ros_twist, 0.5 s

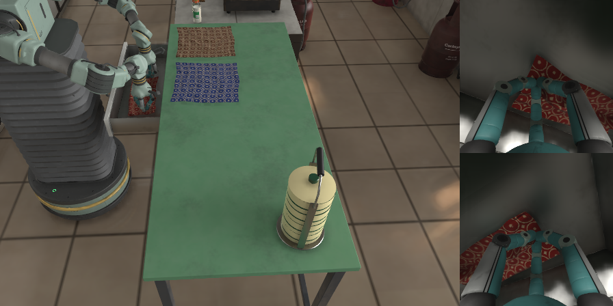R 464 -83 707, 0 -4 -100, -87 -49 2, 0, tips 0 -8 144, 4 2 143, -8 5 144. L 466 181 708, 0 4 -100, 86 -50 -2, 1, tips 0 9 144, 7 -5 143, -7 -5 144. Base. Camera 767 -1421 1847, 5 67 -74, 100 -7 1

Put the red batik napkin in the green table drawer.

right_twist: {linear: {x: 0.003, y: 0.002, z: -0.001}, angular: {x: 0.00, y: -0.03, z: 0.00}}
right_gripper: {position: 0.000}
right_thumb: {thumb_x: 0.000, thumb_y: 0.000, thumb_z: 0.000}
right_index: {index_x: 0.000, index_y: 0.000, index_z: 0.000}
right_middle: {middle_x: 0.000, middle_y: 0.000, middle_z: 0.000}
left_twist: {linear: {x: 0.004, y: -0.001, z: -0.002}, angular: {x: 0.00, y: -0.03, z: -0.01}}
left_gripper: {position: 0.000}
left_thumb: {thumb_x: 0.000, thumb_y: 0.000, thumb_z: 0.000}
left_index: {index_x: 0.000, index_y: 0.000, index_z: 0.000}
left_middle: {middle_x: 0.000, middle_y: 0.000, middle_z: 0.000}
cmd_vel: {linear: {x: 0.000, y: 0.000}, angular: {z: 0.000}}
